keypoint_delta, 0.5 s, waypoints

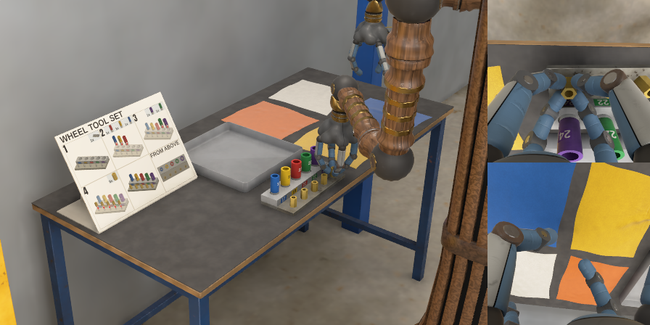R 443 933 2442, 0 100 -1, -95 0 -30, 50, tips 0 -35 179, 146 0 158, 0 35 179, -146 0 158. L 288 1125 2059, -5 100 3, 13 4 -99, 17, tips 0 18 179, 18 0 179, 0 -18 178, -18 -1 179. Base. Camera 1166, 0 47 88, 100 0 0

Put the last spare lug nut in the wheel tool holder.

R500500500504500501496500499t500500500i500500500m500500500r500500500 L500500500501501492499500508t500504500i504500500m500495501r496501500 B500500500
